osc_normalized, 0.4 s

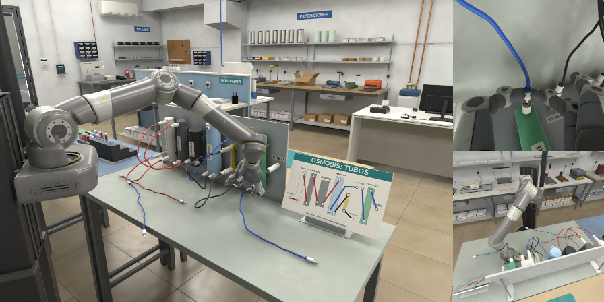R 745 103 79, 11 43 -89, -46 82 34, 6, tips 0 -17 158, 30 91 178, 0 13 160, -30 89 178. Base. Camera 224 -1013 670, 34 89 -31, 93 -36 -1

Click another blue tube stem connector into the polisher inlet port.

[0.049, 0.030, -0.002, -0.011, 0.007, -0.004, 1.00, 0.000, 0.000, 0.000, 0.000, 0.009, -0.010, 0.000, 0.000, 0.000, 0.000, 0.009, -0.008, 0.000, 0.000, 0.000]
